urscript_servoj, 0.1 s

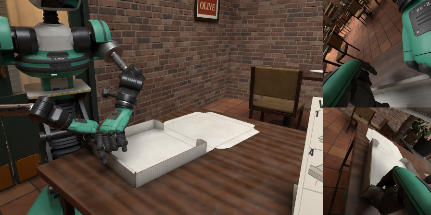R joints 47 28 -51 87 83 -62 -47, 484 10 804, -5 21 -98, 13 97 20, 1, tips 16 34 123, 16 54 125, 7 45 62, -10 43 55, -22 42 51. L joints 60 13 -42 64 57 -66 -39, 636 26 841, 12 4 -99, -42 91 -2, 49, tips 15 -3 124, 15 -90 125, 6 -43 74, -10 -40 66, -21 -39 60. Torso joints 239. Base. Camera 1228 -199 1182, -79 53 -30, 56 83 0
servoj([0.8225, 0.4814, -0.8819, 1.5233, 1.4531, -1.0858, -0.8245]) # right
rq_move(254) # right
set_thumb([0.016, 0.034, 0.123]) # right
set_index([0.016, 0.054, 0.125]) # right
set_middle([0.007, 0.045, 0.062]) # right
set_ring([-0.010, 0.043, 0.055]) # right
set_little([-0.022, 0.042, 0.051]) # right
servoj([1.0435, 0.2255, -0.7404, 1.1204, 0.9993, -1.1460, -0.6839]) # left
rq_move(124) # left
set_thumb([0.015, -0.003, 0.124]) # left
set_index([0.015, -0.090, 0.125]) # left
set_middle([0.006, -0.043, 0.074]) # left
set_ring([-0.010, -0.040, 0.066]) # left
set_little([-0.021, -0.039, 0.060]) # left
set_torso([0.239])
set_base([0.000, 0.000, 0.0000])

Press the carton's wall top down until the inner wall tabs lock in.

servoj([0.8218, 0.4814, -0.8816, 1.5233, 1.4529, -1.0847, -0.8244]) # right
rq_move(255) # right
set_thumb([0.018, 0.042, 0.120]) # right
set_index([0.018, 0.043, 0.120]) # right
set_middle([0.006, 0.045, 0.063]) # right
set_ring([-0.010, 0.043, 0.056]) # right
set_little([-0.022, 0.042, 0.052]) # right
servoj([1.0396, 0.2457, -0.7234, 1.1894, 0.9517, -1.1452, -0.5600]) # left
set_middle([0.006, -0.044, 0.074]) # left
set_base([0.000, 0.000, -0.0001])
